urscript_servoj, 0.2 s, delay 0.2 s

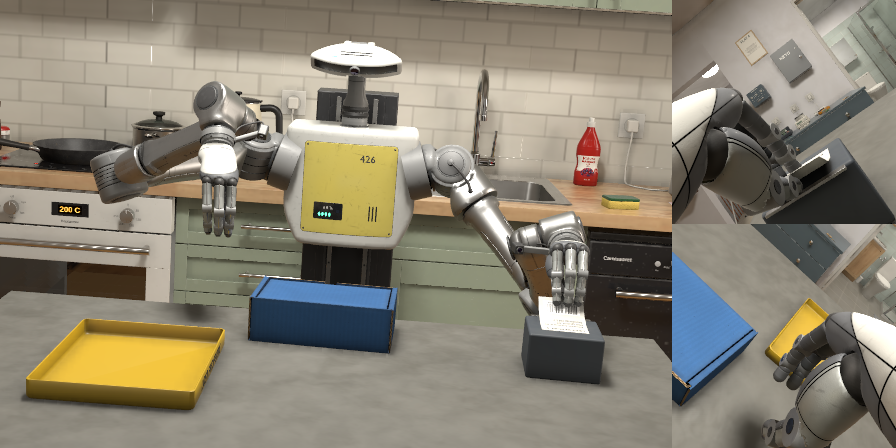R joints 69 54 -38 112 63 -94 51, 684 -200 170, 0 1 -100, 99 17 0, 39, tips 14 23 134, 24 78 135, 7 79 135, -11 80 132. L joints 29 39 -2 105 21 -50 22, 773 401 102, 69 -3 -72, -72 4 -69, 0, tips 17 -40 134, 25 -56 135, 6 -57 135, -11 -55 131. Torso joints 581. Base. Camera 2516 91 559, -98 -5 -20, -6 100 6
servoj([1.1994, 0.9500, -0.6594, 1.9484, 1.0947, -1.6410, 0.8987]) # right
rq_move(159) # right
set_thumb([0.014, 0.023, 0.134]) # right
set_index([0.024, 0.078, 0.135]) # right
set_middle([0.007, 0.079, 0.135]) # right
set_ring([-0.011, 0.080, 0.132]) # right
servoj([0.5105, 0.6752, -0.0384, 1.8392, 0.3698, -0.8769, 0.3753]) # left
rq_move(255) # left
set_thumb([0.017, -0.040, 0.134]) # left
set_index([0.025, -0.056, 0.135]) # left
set_middle([0.006, -0.057, 0.135]) # left
set_ring([-0.011, -0.055, 0.131]) # left
set_torso([0.581])
set_base([0.000, 0.000, 0.0000])

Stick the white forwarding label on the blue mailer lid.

set_thumb([0.014, 0.024, 0.134]) # right
set_middle([0.006, 0.079, 0.135]) # right
set_ring([-0.011, 0.079, 0.131]) # right
servoj([0.6068, 0.7271, -0.0392, 1.8394, 0.4221, -0.9651, 0.3925]) # left
set_thumb([0.019, -0.061, 0.126]) # left
set_index([0.022, -0.042, 0.131]) # left
set_middle([0.006, -0.052, 0.132]) # left
set_ring([-0.011, -0.052, 0.131]) # left
set_base([0.000, 0.000, -0.0001])
